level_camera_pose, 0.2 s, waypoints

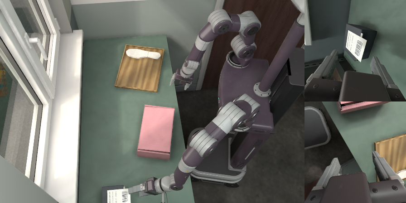R 159 1377 956, -23 97 4, -96 -23 15, 80. L -72 1414 351, -84 54 -8, 54 84 6, 80. Base. Camera 1541, 0 85 52, 100 0 0
R540844489477597504404477515080 L482853338416554492554584506080 B500500500

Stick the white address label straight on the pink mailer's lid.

L481854338
